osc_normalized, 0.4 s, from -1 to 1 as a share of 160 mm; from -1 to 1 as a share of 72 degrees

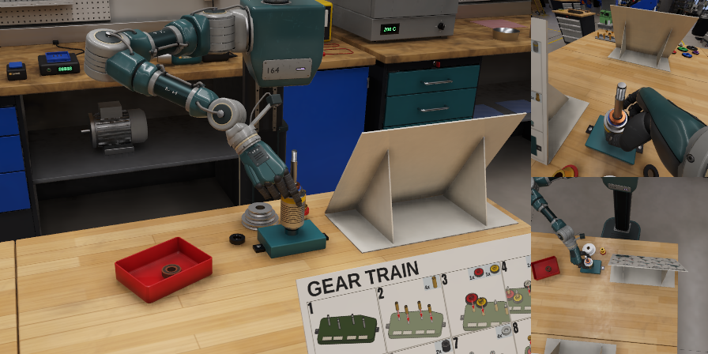R 543 -82 981, -6 50 -86, 99 12 0, 30, tips 17 16 125, 16 76 125, 6 45 62, -10 43 55, -22 42 51. Base. Camera 1736 -421 1583, -89 21 -41, 22 97 1

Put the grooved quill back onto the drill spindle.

[-0.004, -0.002, -0.026, 0.000, 0.000, 0.000, 0.70, -0.008, -0.001, -0.004, 0.000, 0.000, 0.000, 0.000, 0.000, 0.000, 0.000, 0.000, 0.000, 0.000, 0.000, 0.000, 0.000, 0.000, 0.000]
